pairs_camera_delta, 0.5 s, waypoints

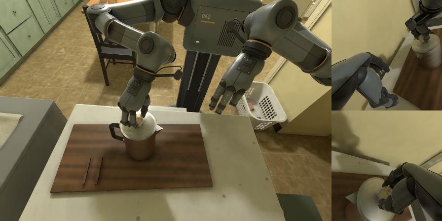R -90 28 521, -7 62 78, -55 63 -55, 27, tips 17 23 123, 25 66 124, 6 66 124, -14 42 56. L 161 -31 469, -9 62 78, 55 -62 56, 60, tips 17 -8 123, 27 -85 125, 6 -85 124, -13 -40 66. Base. Camera 648, 8 -61 -79

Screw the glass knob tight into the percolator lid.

R: position x=+0 y=+0 z=+0 rotation rx=+0.0 ry=+0.1 rz=+0.0 grip=+11 thumb thumb_x=+1 thumb_y=-7 thumb_z=+0 index index_x=+1 index_y=+8 index_z=+0 middle middle_x=+0 middle_y=+8 middle_z=+0 ring ring_x=+0 ring_y=+0 ring_z=+0 | L: position x=+0 y=+0 z=+0 thumb thumb_x=+0 thumb_y=+0 thumb_z=+0 index index_x=+0 index_y=+0 index_z=+0 middle middle_x=+0 middle_y=+0 middle_z=+0 ring ring_x=+0 ring_y=+0 ring_z=+0 | base forward=+0 left=+0 turn_left=+0.0
